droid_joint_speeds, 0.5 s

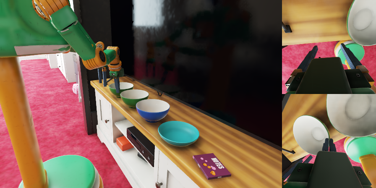R joints 32 -11 -49 68 18 -80 90, 371 84 63, 18 24 -95, -62 -73 -30, 3. L joints 20 43 -28 92 47 -92 21, 342 267 63, 0 0 -100, 0 -100 0, 80. Torso joints 601. Camera 15 -775 372, 48 81 -34, 86 -51 1

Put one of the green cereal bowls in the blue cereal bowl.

[0.11, 0.12, 0.09, 0.64, 0.14, -0.61, 0.13, 1.00, 0.00, 0.00, 0.00, 0.01, 0.00, -0.01, 0.01, 0.00, -0.001]
